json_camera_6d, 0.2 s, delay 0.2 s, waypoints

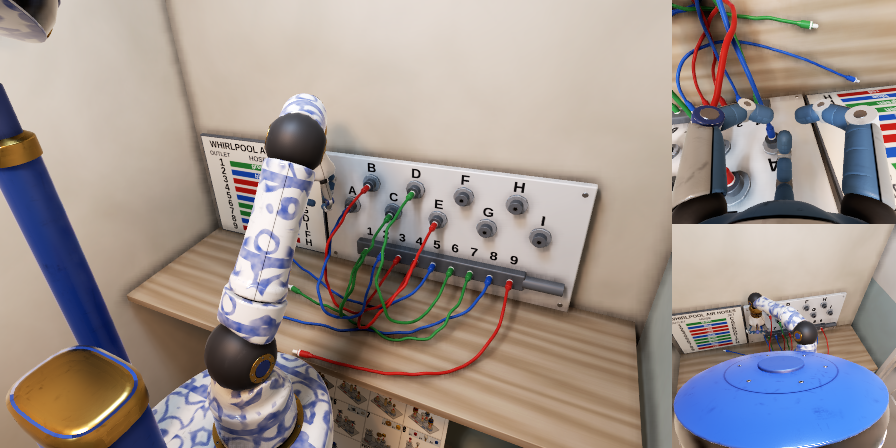R -37 -48 1139, 10 81 58, -44 -49 76, 27, tips 0 -21 133, 19 11 132, -18 11 132. Base. Camera 1655, -7 -86 -50
{"arm": {"position": [-0.037, -0.048, 1.139], "rotation": [-0.893, 0.330, -0.306, -0.439, -0.486, 0.756], "gripper": 0.027, "thumb": [0.000, -0.021, 0.133], "index": [0.019, 0.011, 0.132], "middle": [-0.018, 0.011, 0.132]}, "base": [0.000, 0.000, 0.000]}

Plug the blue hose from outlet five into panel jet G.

{"arm": {"position": [-0.103, -0.020, 1.220], "rotation": [-0.743, 0.451, -0.494, -0.664, -0.407, 0.627], "gripper": 0.028, "thumb": [0.000, -0.022, 0.133], "index": [0.018, 0.011, 0.132], "middle": [-0.018, 0.011, 0.132]}, "base": [0.000, 0.000, 0.000]}
